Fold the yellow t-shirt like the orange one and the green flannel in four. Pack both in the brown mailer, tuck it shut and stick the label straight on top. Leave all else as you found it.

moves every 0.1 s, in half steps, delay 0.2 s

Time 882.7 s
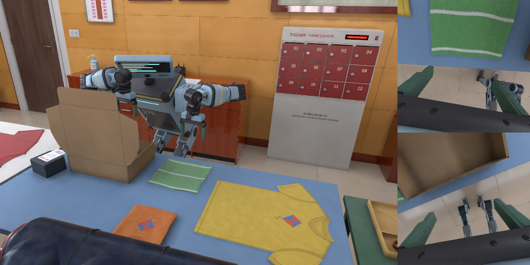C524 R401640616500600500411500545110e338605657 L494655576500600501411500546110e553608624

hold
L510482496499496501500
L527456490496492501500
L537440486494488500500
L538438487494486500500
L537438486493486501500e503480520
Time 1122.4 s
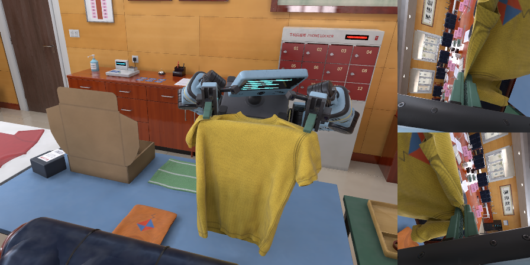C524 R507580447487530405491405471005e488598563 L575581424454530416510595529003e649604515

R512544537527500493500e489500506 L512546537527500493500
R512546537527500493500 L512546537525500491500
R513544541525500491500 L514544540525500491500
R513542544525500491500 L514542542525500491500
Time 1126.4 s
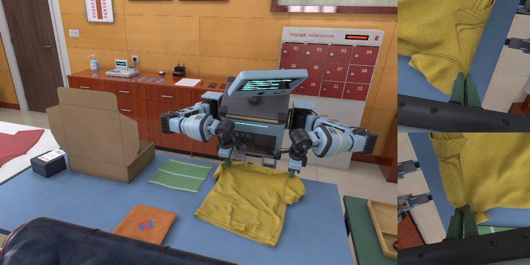C524 R537673539514595527470530410004e466630566 L605674517505595530530470590003e677629518

R513538541514498500500e501526499 L513540541513502493500
R512540540514500500500e500528500 L513540541513502493500
R513538541514500497500e503528500 L512538540513502493500
R512536540514498497500 L513536538513502493500
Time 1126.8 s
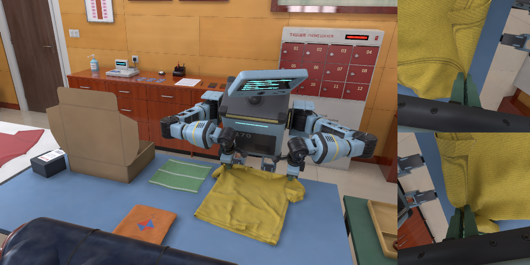C524 R541683549514591539471541413004e466637566 L608684526511591540529459587003e678634519

R506522523508498500500 L509520523507500496500
R501508507
L500500500
R500500500
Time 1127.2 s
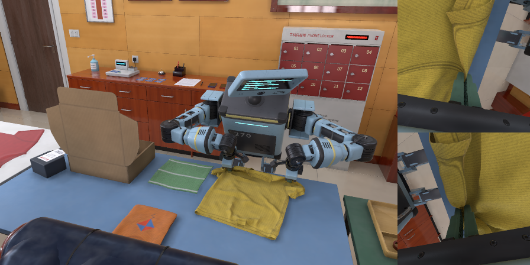C524 R542688554514588545472547416004e466641566 L610689532514588545528453584003e679637519

hold
hold
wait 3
R499498501500500500521 L501498499501500499523
R500496503500500500523 L503496503501500499525
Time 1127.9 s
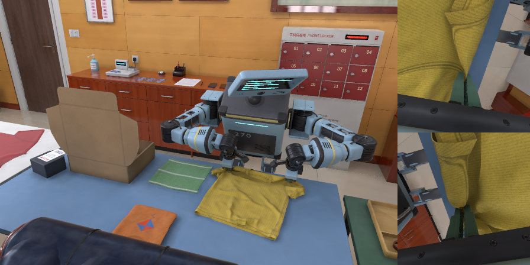C524 R542688554514588544472547416004e466641566 L610689532514588544528453584003e679637519

R503496514 L506496514500500500500
R509494528 L509496528
R512492534 L512492534
R509486531 L510486532
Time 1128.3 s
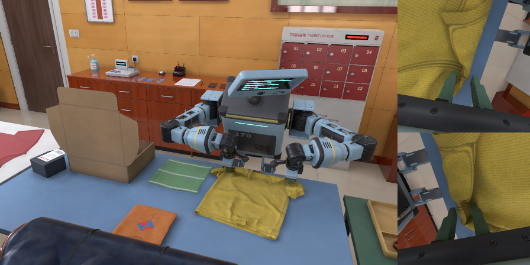C524 R543687556514588544472547416027e466641567 L611688534515588545527453584028e680637520

R507472524 L507474524
R504458516500500500507 L504458516500500500507
R500442503 L501440501
R497434492e503458497 L497432492e494464497
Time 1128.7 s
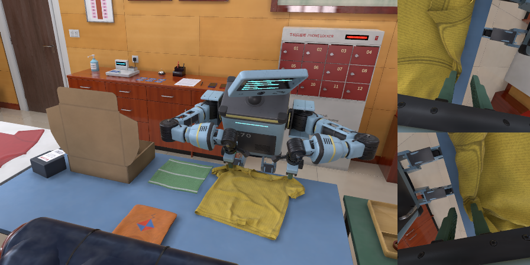C524 R545682562514588544472547416027e465638567 L613683540514588545527453584029e682635521

R499454490 L497456492
L500486497
hold
R500500500 L500500500
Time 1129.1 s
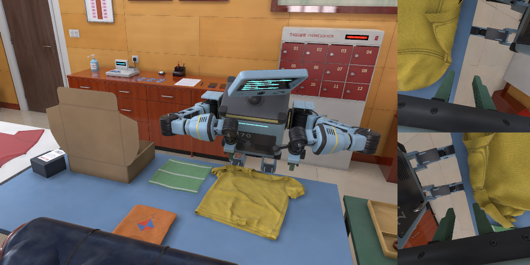C524 R545672561514589544472546416034e466632566 L613673539514588544527453584035e682630521

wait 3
R490474482492500503508 L497474480492500503508
R480450463483500506516 L496448462482500504515
R476442459479500507500 L497440455479500507500
R474446458477500506508 L497442452479500507508
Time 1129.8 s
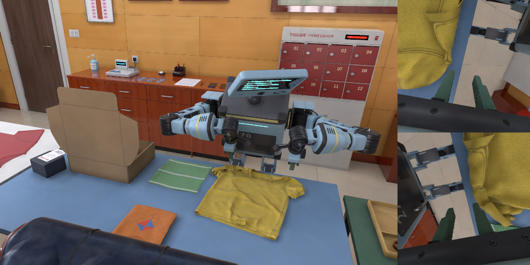C524 R543668558513591540472542414044e465628567 L612669536513590541528457586044e681627521

R473448456477500506500 L497446449479500507500
R471450455479500507503e497454511 L495450448479500507504e499462507
R470454454482500507500e497442517 L497452446482500504500e499460507
R470456454486500506500e500448517 L498452445484500504500e492474500
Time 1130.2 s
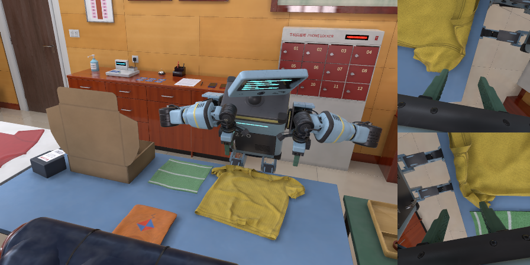C524 R538657550509596527470528409058e465622568 L612658526509596527530471591058e681623522

R469456452487500504500e500464511 L497456443487500504500e489478500
R467458451489500503504e503468511 L498458442489500503504e490468501
R466460449489500503500e503470511 L500458441489500503500e490470501
R466462449489500503500e504478507 L500460438489500503500e486480497
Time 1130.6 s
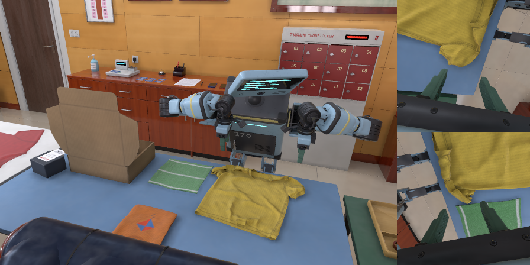C524 R531647540505599515469516406061e465611572 L611647514505599516531484594062e680616522

R463464447490500504500 L501464434489500503500e484486496
R461466445490500504505 L501464431487500504504e483488494
R460468444487500504500 L500466429487500504500e479486493
R461472448487500504500 L500472435489500503500
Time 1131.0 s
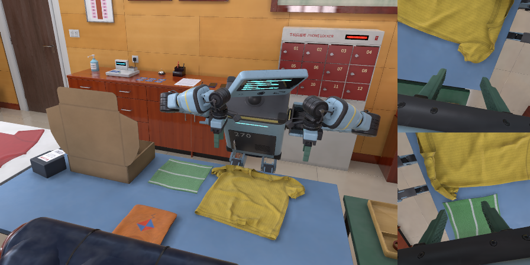C524 R523638528503600508469508405065e466606573 L611638500502600508531492595066e677611522

R476484468 L501484459
R491494489
hold
L499500501
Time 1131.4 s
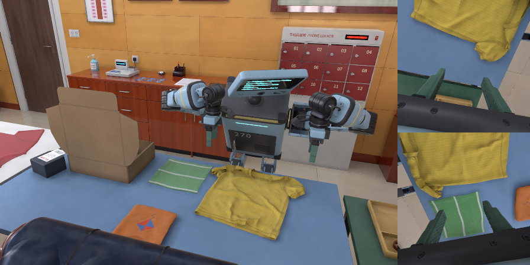C524 R515633518500600500469500405070e467604573 L611633487500600501531499595070e673608521

R501504504500502500497 L499504501500500500497
R502522518500510500500 L504522513500494500500
R503542534500520500497 L513542524500486500500
R503550542500526500500 L516552530500484500500
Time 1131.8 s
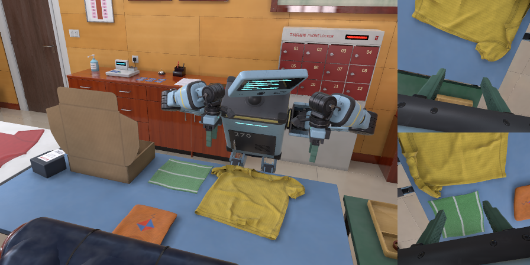C524 R516633518500600500468500405067e467604573 L611633487500600500531500595067e673609521

R505550544500528500497 L514552531500484500495
R505550544500526500500e473512521 L514552531500484500500
R503550542501526499497 L514552531500484500497
R503550542501526499500 L516552530500484500500
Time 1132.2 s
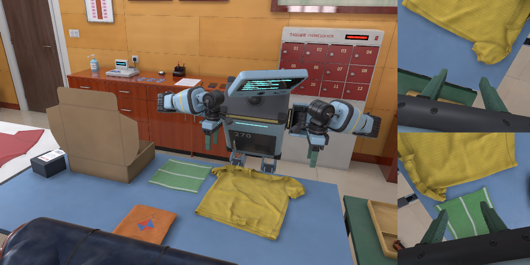C524 R516643527500600500452500412061e461608577 L614643493500600500520500598062e680614523

R503550542500526500497 L516552530500484500497
R503550542500526500500 L514552531501484501500e531518520
R503548542500524500497 L514550531501484501497e530514521
R503548542500524500500 L516550530500484500500
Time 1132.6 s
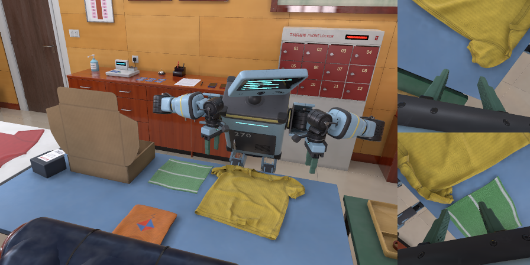C524 R517654536500600500435500424055e455612581 L617655500500600500508500600056e687619526

R503550542501526499500e483514517 L514550528500484500497
R505550541501526499500e487508516 L513550530500484500500
R503546540500524500500e489516511 L514548528500484500500
R502526524501514501500e492512506 L509530517
